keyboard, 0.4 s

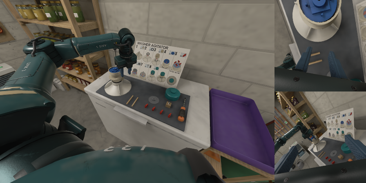R 373 132 140, -52 7 85, 81 35 47, 110. L -70 320 490, -11 98 18, 83 -1 56, 39. Camera 1355, 0 70 72, 100 0 0

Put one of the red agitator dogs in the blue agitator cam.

L> d56 f47 s50 k4 q13 l4
